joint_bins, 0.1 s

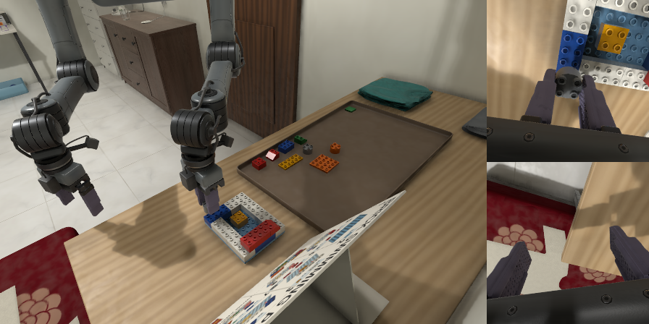R joints 9 -2 -6 87 -10 -97 46, 483 -180 78, 0 0 -100, 50 87 -1, 94. L joints 20 -4 -8 73 -16 -93 -30, 534 138 76, 0 0 -100, 82 57 0, 30. Torso joints 522. Base. Camera 1018 210 560, -79 3 -61, 10 99 -7

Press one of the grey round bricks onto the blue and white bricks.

128 128 128 128 128 128 128 255 128 129 127 125 128 131 128 54 128 128 128 128
